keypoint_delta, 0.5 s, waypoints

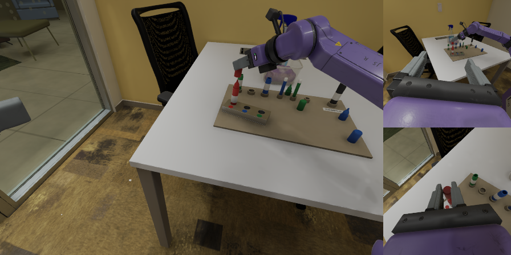R 157 225 582, -45 54 71, 84 0 54, 22. L -227 102 189, 62 8 78, 76 20 -62, 94. Base. Camera 1126, 0 65 76, 100 0 0

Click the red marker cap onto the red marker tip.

R502524500515501508478501485 L500500500 B500500500
